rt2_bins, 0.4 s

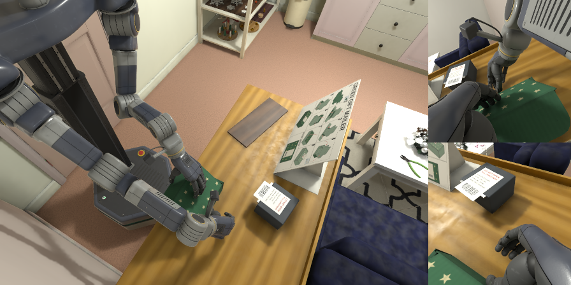R 638 -88 53, -38 46 -80, 92 20 -33, 41, tips 15 19 124, 21 75 125, 4 75 125, -12 76 122, -28 78 109. L 499 -92 135, -3 -28 -96, -100 -1 3, 85, tips 14 5 124, 21 -96 125, 4 -96 125, -12 -96 122, -27 -97 106. Base. Camera 721 -342 933, -23 49 -84, 88 48 3

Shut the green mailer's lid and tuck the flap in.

0 128 128 128 128 128 128 143 128 128 128 128 128 128 128 128 128 128 128 128 128 128 128 144 129 111 128 113 129 66 128 127 128 128 128 128 128 128 128 128 128 128 128 128 128 128 128 128
